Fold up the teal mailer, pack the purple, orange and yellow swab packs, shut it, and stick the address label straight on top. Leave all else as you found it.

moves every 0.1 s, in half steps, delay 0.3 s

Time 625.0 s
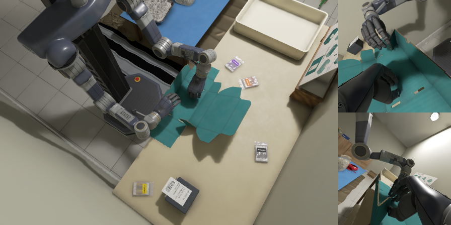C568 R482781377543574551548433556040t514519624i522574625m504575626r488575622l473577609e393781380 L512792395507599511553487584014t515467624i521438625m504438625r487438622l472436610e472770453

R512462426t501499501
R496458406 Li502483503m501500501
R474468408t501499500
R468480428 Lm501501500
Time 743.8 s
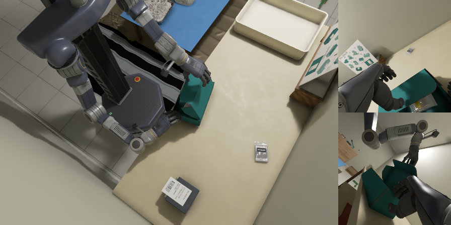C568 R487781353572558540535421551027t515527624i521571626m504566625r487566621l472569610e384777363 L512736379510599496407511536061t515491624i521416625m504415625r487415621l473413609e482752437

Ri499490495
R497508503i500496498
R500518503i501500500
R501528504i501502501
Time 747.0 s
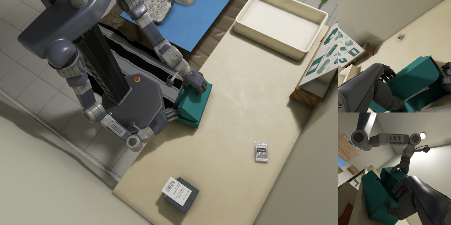C568 R483777354571559538536423553031t515522625i521570625m504566623r488568621l472571610e382779365 L509760380493600503407492536063t515492624i521414626m503414626r487415621l473413609e475763443

R495514497t501517496i500493498m500495498r500498500 Li501503499m500503499
R498520501t500504500i500498500m500496500r500497500
R501526504t501510498i500496499m500496499r500496500
R501524504t502520493i500488497m500494498 Lt500493500i500503500m501503500
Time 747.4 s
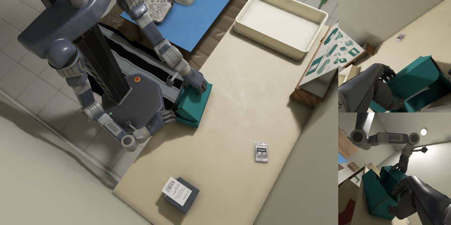C568 R480777351570562534541425552029t515524624i521565625m504569626r487569622l473567610e380779367 L509760380493600503407492536062t515492624i521414626m504414626r487415621l473413609e475763443

R502522506t502516495i500488497m500496498r500494500l500495500
R505520506t500504499i500490498m500499500
Rt498483506i500497500m500503502r500501500l500501500
Li500504500
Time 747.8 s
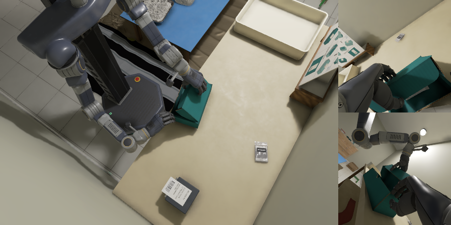C568 R479780351571561534540424551006t516543620i521567626m504562624r487565622l473567610e379780368 L508760380493600503407492536062t515491625i521414625m504414625r487415621l473413609e475763443

Ri501495499
Ri501492498 Lt500495499
Ri501491498 L497506505499500498500i499505501m500504500
Ri500490498 L488510507497500493500
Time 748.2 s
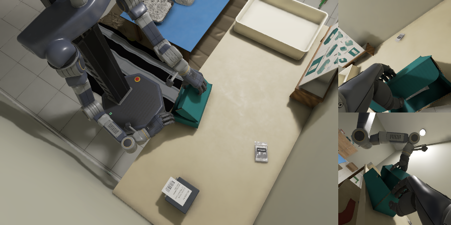C568 R479780351571561535540424551020t515532624i520570626m504564625r487564622l473566610e380780368 L508760380493600503407492536061t515491625i521414625m504414625r487415621l473413609e475763443

Ri500489498 L482516510494498487500
Ri500488498 L484520508493498485500i500505500m499505500
Ri500487498 L488518507496500488500t500496500
Ri500486497 L495510507498500494500
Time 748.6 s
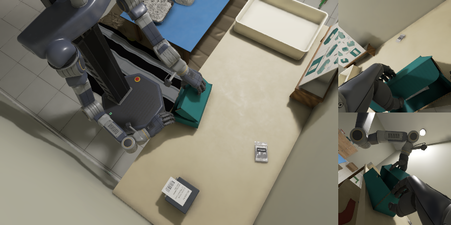C568 R479780351571561535540424551022t515530625i521570626m504564625r487565622l473567610e380780368 L507761381497600501407497536061t515490624i521414626m504414625r487415621l473413609e474764445

Ri500486497
Ri500485496 Li500505499m500505499
L500504503t500496501m500505499
Ri500484496 L498512504499500496500i500505499
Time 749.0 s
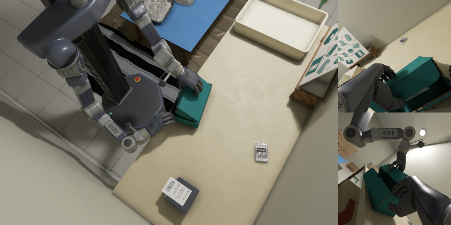C568 R479780351571561535540424551022t515530625i521569626m504564625r487565622l473567610e380780368 L506763382505600498407505535061t515491624i521415626m504414626r487415621l473413609e471769449

Ri500483496 L492522506494500487500i500505500m500505499
Ri500483495 L486530509491498476500
Ri500482495 L483530511490498472500t500494500i500503500
L483530511489500473500
Ri500482494 L483532511490500475500i500503500m500504500
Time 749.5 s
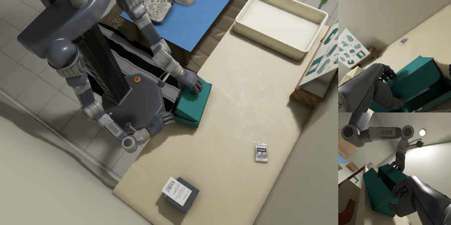C568 R479780351571561535540424551021t515530625i521568626m504564625r487565622l473567610e380780368 L505764382510599496407510535061t515492625i521417625m504416625r487415621l473413609e469771451

Ri500481494 L485526510492500481500
L492516506i500503500
Ri499480494 L498508504499500498500
Lt500495499
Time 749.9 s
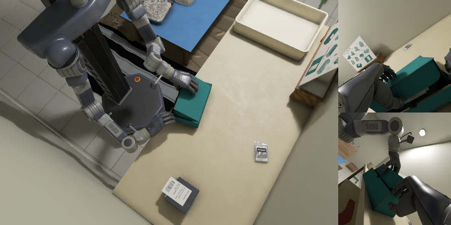C568 R479780351571561535540424551021t515530625i521567626m504564625r487565622l473567610e380780368 L502770383530595489411532533061t515491625i521416625m504415625r487415621l473413609e460778462

Ri499480493 L501504502i500504501
Ri500479493 L500506503501500504500t500501500i500497501m501499500r500494500l499495499
Ri500479493 L494508505503498510500t500502500i500496501m501498500
R501508502t500498500i500481493m500503500r500502500l500502500 L492510506507498518500t500505500i500494500m501495500r500493500l500494498
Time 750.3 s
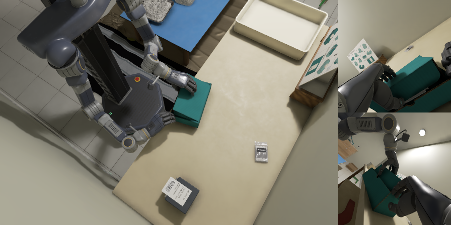C568 R480780351571561535540424551021t515530625i521567626m504564625r487565622l473567610e380780368 L501771383534593487413537532061t515491624i521415625m504414625r487415621l473413609e457780465

R497488497498500501500i499481493 L495512504510498525500t500504500i499495500m500496500r500496500
R491470486502502499500 L495516504511500530500t500504500i499495499
R485462469502506499500i499488495 L494518505511500530500t500503500m500498500
R488460456502516499500i500511504 L495518507510500528500t500502500m500499501
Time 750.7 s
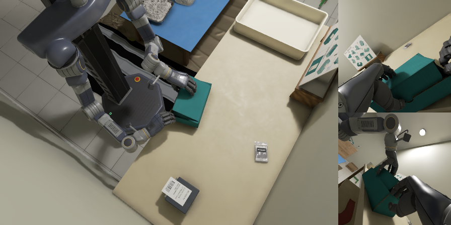C568 R480779351571561535540424551021t515529625i522564625m504565625r487566622l473568610e380779368 L499772384526596490410528533071t515495624i521409626m505409625r487408622l472407608e458779463

R494462448504528499500i500517506 L497518505510500528500i501500500
R502474439506536498500i500515505 L497516505506500521500i501501500m500502501
R510492430507538497500i500508502 L498510504503500510500
R514508419509540498500e496498495 Li500501500m500505501
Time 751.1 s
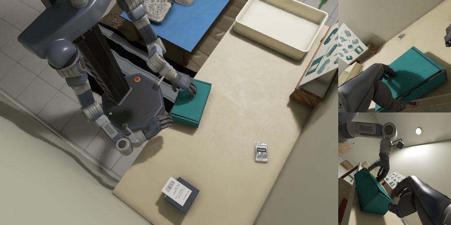C568 R477771342575560530544422545018t514528625i521555622m504567625r487567622l473568610e379779366 L498775385506600498406506534080t515499624i520405625m504404625r487407622l473406607e462776457

R515520413507540499500e497496490 Lm500506501
R508526408506540498500 L504514499m500507501
R500528408506540498500 L513514494m500508501
R491524409506540498500 L520512489
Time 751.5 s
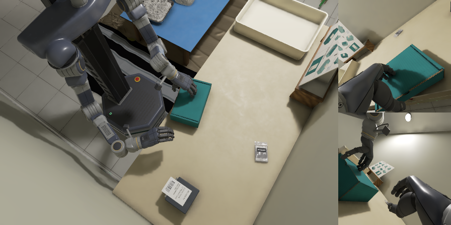C568 R480770325581557511553419526024t515528625i521566625m504567625r487567622l473568610e379779367 L497775385500600500406500534080t515500624i521406625m504403625r487407622l473406607e464775455

R483518413507540499500 L521512488
R479510420509538498500 L521512485m501498502
R472500425507538499500 L524512485m501494502
R470492431507540499500 L522508490m501492501
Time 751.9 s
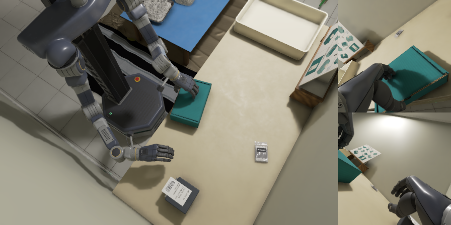C568 R479775304582556489557418506024t515528625i521566625m504567625r487567622l473568610e379779367 L501775383500600500406500533074t515500624i521407625m503414624r487407622l473406607e465774454

R469484440506540498500e493502503 L513500497i501497500m501490501
R476484445506540498500 L506476501i501497500m501488501
R486486447507540499500 L503438503i500499500m500490501e530464460
R493488462507530499500 L500432503m499498500
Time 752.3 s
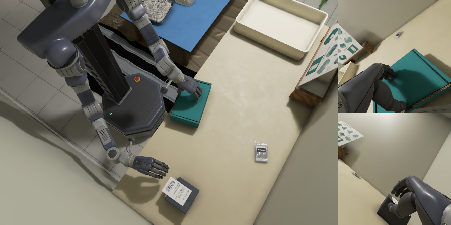C568 R473774286577556469554418484024t515528625i521566625m504567625r487567622l473568610e379780368 L504775380500600501406500534074t515500624i521408625m504414625r487407622l473406607e467772452

R496492485502516499500 L500466503i500501500m499502499
R499498498 L500494503i500501500m500504499
hold
R501498504 Lm500501500
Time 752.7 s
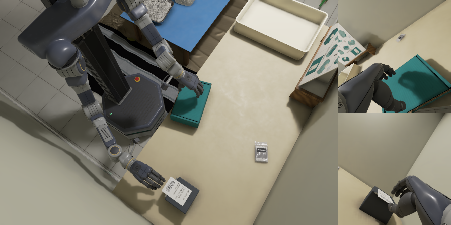C568 R469772275568557454547418468024t515528625i521566625m504567625r487567622l473568610e379780369 L505765380499600501406499534080t515500624i521406625m504404626r487407622l473406607e472767447

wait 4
R499498506 L498502504
hold
hold
R498498504
hold
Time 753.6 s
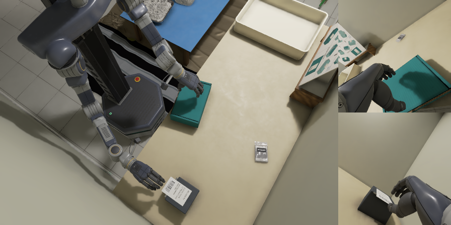C568 R470772275568557453547418468024t515528625i521566625m504567625r487567622l473568610e379780369 L505764380499600501406499534078t515500624i521407625m504407625r487407622l473406607e472767447

R501500504 L493502508499500498500t500495500i500505500m500504500r500504500l500504501
R510506500 L467508532495500491500t500487500i500513500m500512500r500512500l500512502
R518514493 L440514559493500482500i500512500m500512500r500512500
R521516491 L426518573494500479500t500496500i500502500m500501500r500506500l499503500
R521516491 L423522573492500478500t501482498i500509499m500504499r500504500l499501499
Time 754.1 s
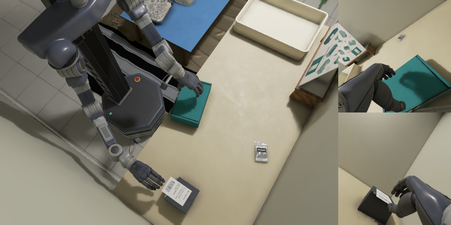C568 R470772275568557453547418468024t515528625i521566625m504567625r487567622l473568610e379780369 L504764380499600500406499534076t515499624i521408625m504407625r487407622l473407608e472767447

R522518492 L427532569491500476500t500499500i500502500m500501500
R519516492t500505500i500496500m500496500r500496500l500495500 L438546560491500474500t501483498i499511499m500508499
R513510497t500506500i500495500m500495500r500495500 L465572539492500471500t499506501i500498501m500502501
Rt500506500i500495500r500495500l500494500 L488588517489500470500i500498500m500501500
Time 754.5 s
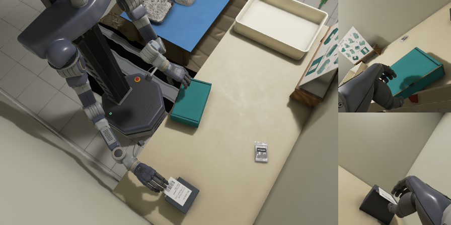C568 R474775273568557453547418468024t515528625i521566625m504567625r487567622l473568610e382779366 L490767393514599495407515533054t515486624i521418625m504416625r487418622l472417609e460778461

Rt500506500i500495500m500495500r500495500l500494500 L498574507492500478500
Rt500505500i500495500m500495500r500495500l500494500 L500544503496502488500
Rt500505500i500494500m500495500r500495500l500494499 L503520500
Rt500505500i500494500m500495500r500495500l500494499
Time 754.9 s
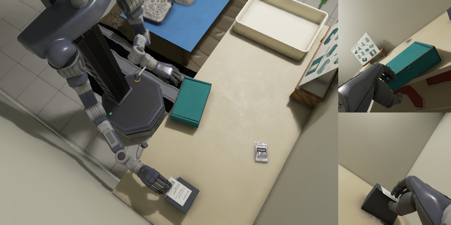C568 R477778271568557453547418468014t515533625i521562625m504562625r487562622l473563610e384778364 L483780401535593488412537531046t515482625i521422625m504421625r487420622l472418609e437784486

Rt500506500i500497500m500495500r500495500l500495500 L501504504
Rt500503499m500499500r500494500
R498500504501500502500t502518493i499491496m500496497 L503502503
R497492505t504529486i499484493m500492495r501496498 L517502499500502500500
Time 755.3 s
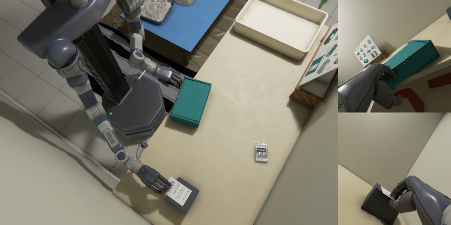C568 R477778271568557453547418468004t515538625i521556626m504557626r487556622l472556609e384778364 L483786401540591486415542531050t514486625i521421625m504421625r487420622l472418609e432783491

R493480508t504527488r501494498 L533504496500506500500
R489476512t503518492i499486494m500494497r501493497l500499500 L542504497500514500500
R484472515t502514494i498489496r501494497 L541502503500522500500
R484472515t501512495i498490496m500495498r501496498 L539500504499524498500
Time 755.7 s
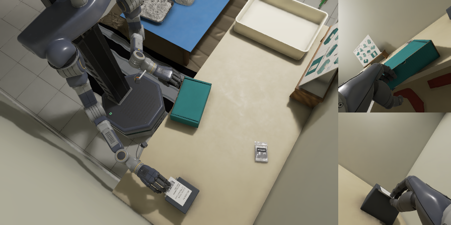C568 R477777271567557453547418468000t515543624i521555626m504556625r487554623l472553609e384778364 L484786401539591486415542531050t514486625i521421625m504421625r487420622l472418609e432783491

R487472513t501510496m501496498r501500500e485498494 L538500503499524498500
R481462515t501508497r500502501e481498495 L518490506498516501500
R475448520i500491496 L496474514501508504500
R472438523t501507498i500491497m500496499 L489446514503502507500
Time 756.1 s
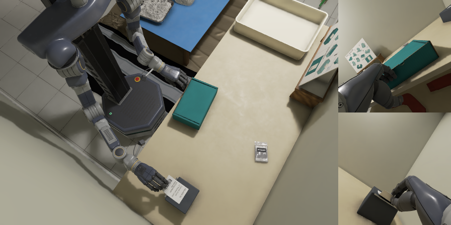C568 R474771273567557453547418467000t515545623i521555626m504555625r488548620l472552609e381778365 L493786400537591481420542543050t514486625i521421625m504421625r487420622l472418609e428782491

R476436525i500492497m500497499 L496424511507502512500t501504499i500496500m500496500r500496500l500496500
R490440529 L511422504507510518500t501513499i500487500m500488500r500487500l500488499
R507448538i499493497 L524432498505518519500t500517500i500482501m500483501r500483500l500485497
R530466566497498503500 L539454497500526518500i500487500m500487500r500487500
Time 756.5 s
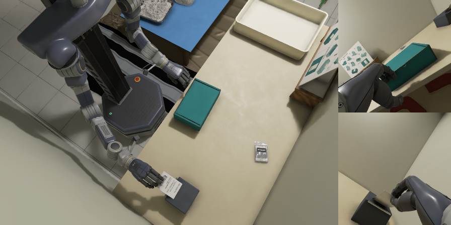C568 R469761276567557453547418467000t515544623i521554625m505555625r488550621l472552609e378779366 L494779401533592479423539550050t514486625i521421625m504421625r487420622l472418609e430783489

R549482592494498505500 L545476495497534518500t500507500m500493500
R559492604492496509500t502507497 L549488494494536518500l500498499
R560496606492496512500 L551492492493534516500i500499500
R559498604494496512500 L549494491493534516500
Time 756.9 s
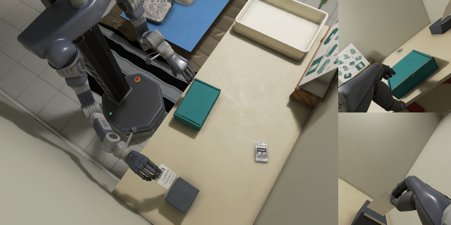C568 R470751284567558453548418468000t514543624i521554625m505555625r488550621l472552609e379780368 L498765400519596479425528560082t515502625i521404626m504405626r487404622l472404606e449783476

R559496601498496510500 L548494492493534516500
R556492601501496504500 L542494494493528513500
R555490602506498501500 L530496496496522511500
R552488605507500497500 L514498499497512505500
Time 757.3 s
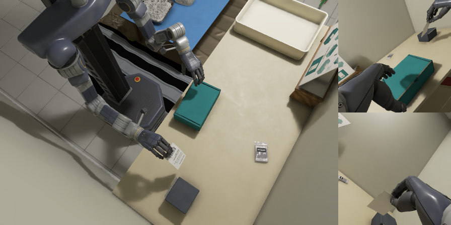C568 R482750306564560452555421473000t515543623i520554625m505555625r488550621l472552609e383782376 L508763398500596472440522577086t515504624i521402625m504403625r487403622l472403606e462779471

R549488607506500495500 L504500502
R543494610505500493500
R538498611504500492500
R535504610502502493500 L500502503
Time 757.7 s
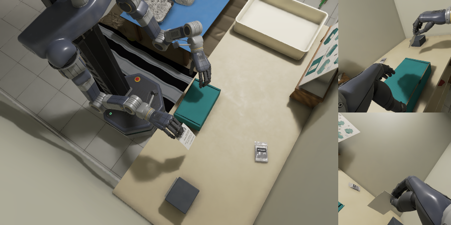C568 R494748328564562455556422472000t515543623i520554625m505555625r488550621l472552609e388782380 L514761396487595470453520586086t515504624i521402625m504403625r487403622l472403606e471776469

R533510610502502493500
R526524605499502493500
R519536590
R510526556499500496500
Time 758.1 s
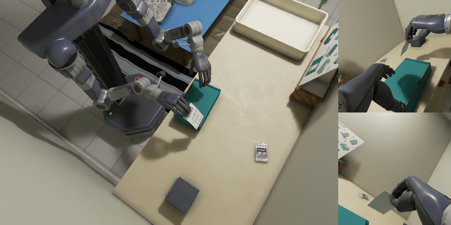C568 R503747351567560456552420469000t515543623i520554625m505555625r488550621l472552609e392782383 L514761396488595470452521585086t515504624i521402625m504403625r487403622l472403606e470776470

R504510520
hold
Rt501506498m500496498
hold
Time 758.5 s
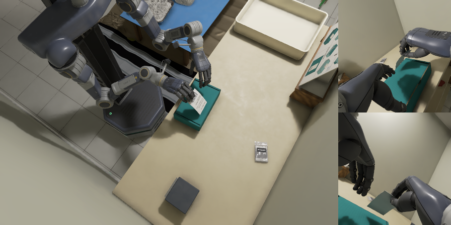C568 R507752369569557455548418469000t515543623i520554625m505555625r488550621l472552609e393782386 L514761396488595470452521585086t515504624i521402625m504403625r487403622l472403606e470776470

hold
R500502503
R501504502
hold
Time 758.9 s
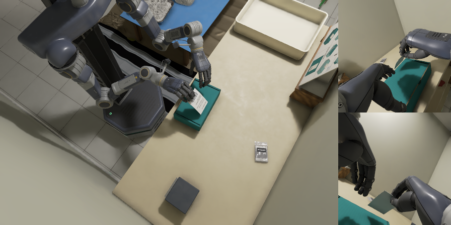C568 R507752369569557456548418469000t514543623i520554625m504555625r488550621l472552609e393782386 L514761396488595470452521585086t515504624i521402625m504403625r487403622l472403606e470776469

hold
hold
R510514510498498501500
R519528513498496501500
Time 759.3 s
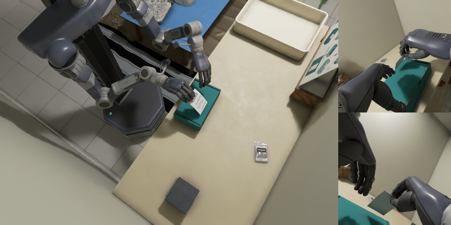C568 R507752369569557456548418469000t514543623i520554625m504555625r488550621l472552609e392782386 L514761396488595470452521585086t515504624i521402625m504403625r487403622l472403606e470776470

R514530511
R503528507
R490530510
R479536515 L498502501
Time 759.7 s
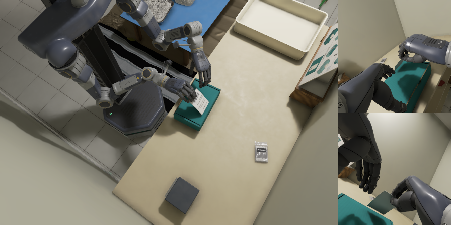C568 R510756370570557456549418470000t514543623i520554625m504555625r488550621l472552609e393782386 L514761396488595470452521585086t515504624i521402625m504403625r487403622l472403606e470776470

R475538517 L495508491500498500500
R479538515 L491518479
R483540514 L483530460500494500500
R484542513 L476540445500492500500
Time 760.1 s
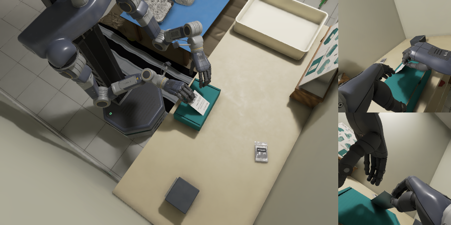C568 R507763372570557457549418470000t514543623i520554625m504555625r488550621l472552609e388783387 L514761396488595470452521585086t515504624i521402625m504403625r487403622l472403606e470776469

R489538509 L469546443
R492530506 L467548447
R497516505 L473546457
L482540471
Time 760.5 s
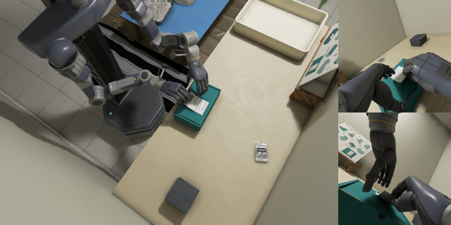C568 R503771375570557457549418470000t514543623i520554625m504555625r488550621l472552609e381784390 L510768386488595470449520583086t515504624i521402625m504403625r487403622l472403606e467777468

R503504503 L491536486
L499530498
L500530503
L500530503504500505500
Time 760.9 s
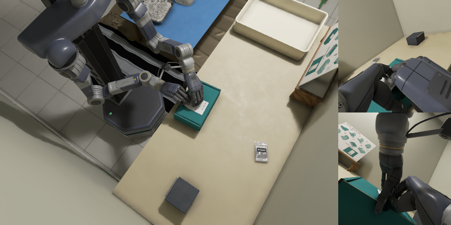C568 R502774375570557457549418470000t515542624i520554625m504554624r488551621l472552609e379784390 L505777377489595469449521583086t515504624i521402625m504402625r487403622l472403606e462779468

hold
hold
Ri500495498m500498499r500497499 Lm498501502
hold
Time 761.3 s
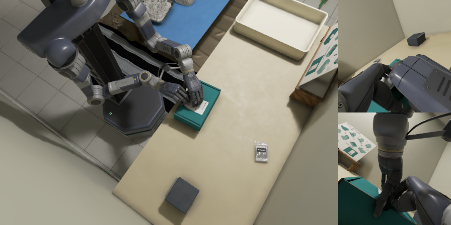C568 R502774375570557457549418470000t515542624i520553625m504554624r488552622l472552609e380784390 L505778377492594466448525582086t515504624i521402625m505402624r488402621l472403606e460780469

R501500502t501506498i500496499m500499499r500498499
R501498502t500502500i500499500m500499500r500499500 Lm498501502
R501496502t500499500i500501500m500501500r500501500l500501500
R500496503t500498500i500502500m500502500r500503500l500503500 Lm497501503
R500496503t500497499i500504500m500504500r501504500l500504500
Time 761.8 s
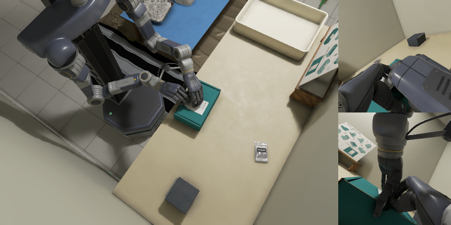C568 R502774375570557457549418470000t515542624i521553625m504554624r487552622l472552609e380784390 L505778377492594466449525582086t515504624i521402625m505402624r488402621l472403606e459780469

R500496503t500497499i500505500m500505500r500505500l500505500
R497494505t500493499i500507500m500506500r500509500l500509500 Lm497501502
R486496511t500493500m500505501r500508500l500508500
R474496516t499494499i500504500r500506500l500507500 L500528503
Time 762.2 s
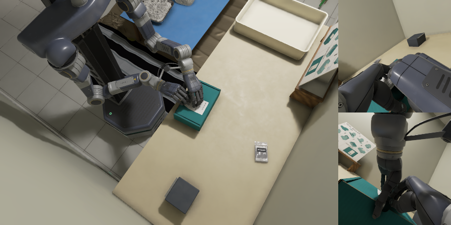C568 R502773375570557457549418470003t515537625i521555625m504556624r488554622l472554609e380784390 L505778377492594466449526582086t515504624i521402625m505403625r487402622l472403606e459780469

R465496518m500502501l500504500 Lm497501502
R460496514
R455492505501496504500t498500499 Lt496494501m496502502
R454486494502492506500t496500499 Lt494491502
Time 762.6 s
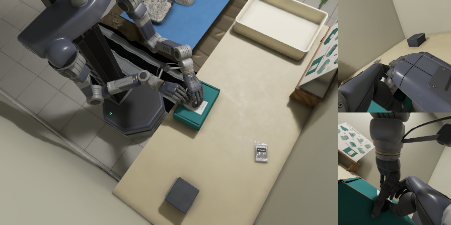C568 R500773375570557456549418470018t516529625i521562625m504562625r488563622l472563609e378784391 L505778376492594466449526582090t516506624i521402625m505400625r488401621l472403606e459780469

R465484485503488507500t493500499 Lt491488502m495502502
R485488476503484510500t498501500 Lt492490502m496507502
R503490472503482510500t501502501 Lt492490501m497509501r500503501
R509492472503482510500 Lt493490501m498511501r500504501
